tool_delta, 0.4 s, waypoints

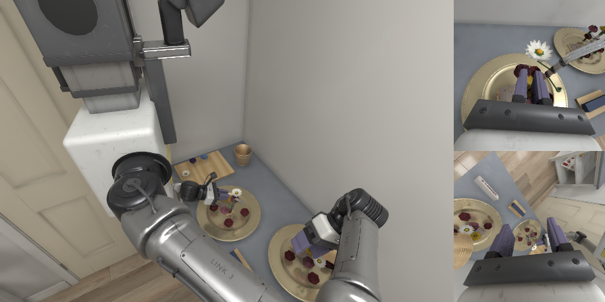R 207 566 265, -57 82 -11, -81 -58 -9, 60. L -10 829 636, 90 40 17, 18 0 -98, 12. Base. Camera 975, 0 66 75, 100 0 0

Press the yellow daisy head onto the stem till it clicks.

R500500500 L493501502500499500500 B500500500
